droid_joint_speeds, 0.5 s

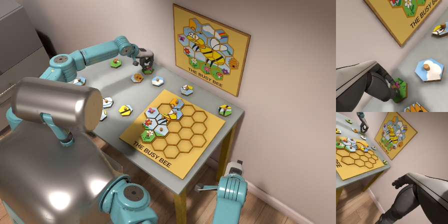R joints 76 119 -54 135 103 -50 7, 379 -403 192, 0 0 -100, 97 26 0, 96, tips 15 -12 123, 21 106 124, 4 106 125. L joints 93 33 -84 54 73 -47 14, 743 278 27, 0 0 -100, -98 18 0, 2, tips 15 -34 124, 16 -59 125, 6 -44 74. Torso joints 168. Base. Camera -13 -525 1104, 44 40 -80, 62 -78 -5

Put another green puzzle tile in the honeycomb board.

[0.00, 0.00, 0.00, 0.00, 0.00, 0.00, 0.00, 0.00, 0.000, 0.000, 0.000, 0.000, 0.000, 0.000, 0.000, 0.000, 0.000, 0.06, 0.04, 0.03, 0.07, 0.01, -0.09, 0.00, 1.00, 0.001, -0.012, -0.005, 0.003, 0.012, -0.003, 0.000, 0.000, -0.011, 0.000, 0.000, 0.000, 0.000]
